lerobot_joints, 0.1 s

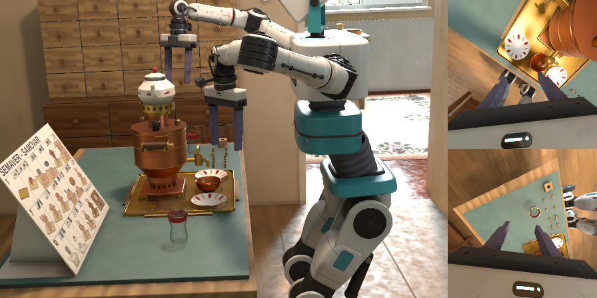R joints 119 51 -105 73 -70 97 -38, 532 -355 286, 7 12 -99, -86 50 0, 71. L joints 117 42 -106 124 107 -81 -57, 356 149 179, 1 0 -100, 71 -71 1, 84. Torso joints 329. Base. Camera 329 1913 675, 2 -96 -28, -100 -1 -4
{"right_j1.pos": 119.3, "right_j2.pos": 51.3, "right_j3.pos": -105.4, "right_j4.pos": 72.7, "right_j5.pos": -69.9, "right_j6.pos": 96.6, "right_j7.pos": -38.3, "right_grip.pos": 55, "left_j1.pos": 116.5, "left_j2.pos": 42.3, "left_j3.pos": -106.1, "left_j4.pos": 123.9, "left_j5.pos": 106.7, "left_j6.pos": -81.0, "left_j7.pos": -57.3, "left_grip.pos": 65, "t1.pos": 329.1, "forward.pos": 0.0, "left.pos": 0.0, "turn_left.pos": 0.0}

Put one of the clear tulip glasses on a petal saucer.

{"right_j1.pos": 119.2, "right_j2.pos": 51.4, "right_j3.pos": -105.5, "right_j4.pos": 72.9, "right_j5.pos": -70.0, "right_j6.pos": 96.4, "right_j7.pos": -38.2, "right_grip.pos": 55, "left_j1.pos": 118.6, "left_j2.pos": 49.7, "left_j3.pos": -107.1, "left_j4.pos": 121.5, "left_j5.pos": 107.7, "left_j6.pos": -85.1, "left_j7.pos": -66.2, "left_grip.pos": 61, "t1.pos": 330.5, "forward.pos": 0.0, "left.pos": 0.0, "turn_left.pos": 0.0}
